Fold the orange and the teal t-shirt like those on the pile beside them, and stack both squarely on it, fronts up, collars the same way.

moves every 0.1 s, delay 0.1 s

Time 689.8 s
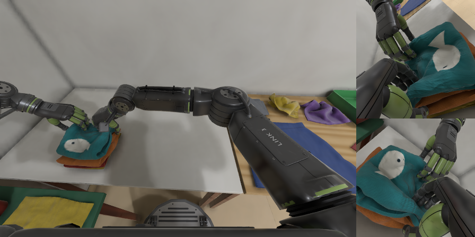C548 R427605329489599502403489519046t515516624i521577626m504577625r488577622l472580609e532556314 L391605333511599501401511489046t515483624i521423625m504422625r488423622l473420609e368565260

R503499498499500495500 L499498499500500505500
hold
R502498499500500499500
hold
hold
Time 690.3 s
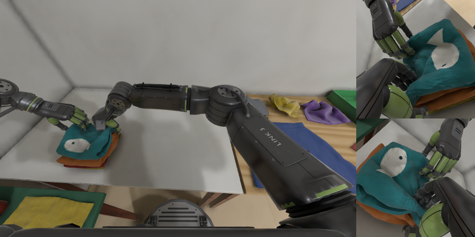C548 R428605329495600501402495520046t515516625i521577626m504577625r488577622l472580609e530555314 L390605333506600501401506489046t515483624i521423625m504422625r488423622l473420609e368565260

R502498499500500499500 L499498499500500502500
R504497498500500497500 L497497499500500503500
R506497498500500496500 L495497498499500504500
R507497498499500496500 L494497498499500504500
R508497497499500496500 L494496498500500504500
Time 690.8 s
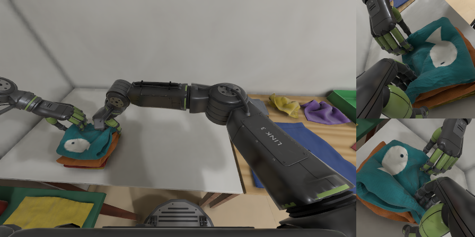C548 R430604329500600500402500520046t515516625i521577626m504577625r488577622l472580609e529554314 L388605332501600500401501489046t515483624i521423625m504422625r488423622l473420609e368564260

R509496497499500496500 L493496498500500504500
R510497497499500496500 L491497498500500505500
R511497498499500496500 L490497499500500504500
R510494498500500498500 L491495499
R508490498 L494492499
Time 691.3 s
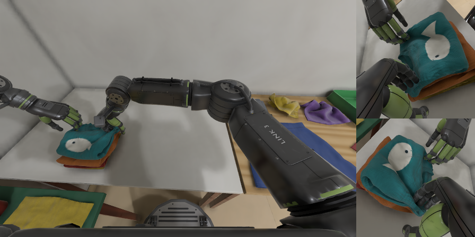C548 R435603328507600498402507520046t515516624i521577626m504577625r488577622l472580609e530551314 L382603332494600499401494489046t515483624i521423625m504422625r488423622l473420609e368563260

R506488498500500501500e504491501 L497488499
R506486499500500502500 L498486499500500499500
R506486499501500502500 L499486499500500498500
R505487499501500502500 L500487499
R504488498500500502500 L500487499500500499500
